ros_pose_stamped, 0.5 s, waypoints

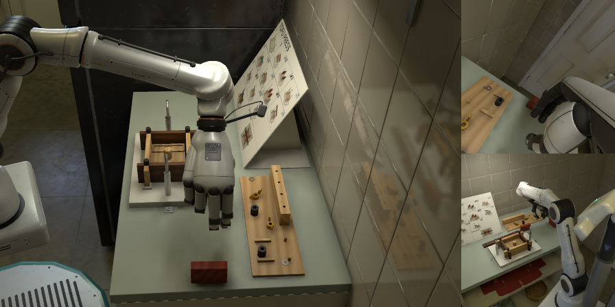R 554 -376 104, -2 0 -100, -39 -92 1, 33, tips 21 40 177, 33 94 178, 9 94 178, -14 57 94, -30 56 84. Base. Camera 204 -1141 950, 34 70 -62, 91 -41 3
pose: {position: {x: 0.5544, y: -0.3760, z: 0.1036}, orientation: {x: 0.980, y: -0.198, z: -0.008, w: 0.003}}
gripper: {position: 0.0327}
thumb: {thumb_x: 0.0208, thumb_y: 0.0398, thumb_z: 0.1766}
index: {index_x: 0.0335, index_y: 0.0939, index_z: 0.1781}
middle: {middle_x: 0.0089, middle_y: 0.0937, middle_z: 0.1781}
ring: {ring_x: -0.0141, ring_y: 0.0568, ring_z: 0.0940}
little: {little_x: -0.0301, little_y: 0.0557, little_z: 0.0844}
base: {forward: 0.0000, left: 0.0000, turn_left: 0.000}

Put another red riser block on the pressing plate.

pose: {position: {x: 0.4967, y: -0.4616, z: 0.0847}, orientation: {x: 0.981, y: -0.192, z: -0.004, w: 0.012}}
gripper: {position: 0.0329}
thumb: {thumb_x: 0.0209, thumb_y: 0.0395, thumb_z: 0.1766}
index: {index_x: 0.0334, index_y: 0.0939, index_z: 0.1781}
middle: {middle_x: 0.0089, middle_y: 0.0941, middle_z: 0.1781}
ring: {ring_x: -0.0142, ring_y: 0.0569, ring_z: 0.0942}
little: {little_x: -0.0302, little_y: 0.0558, little_z: 0.0838}
base: {forward: -0.0002, left: 0.0001, turn_left: 0.000}
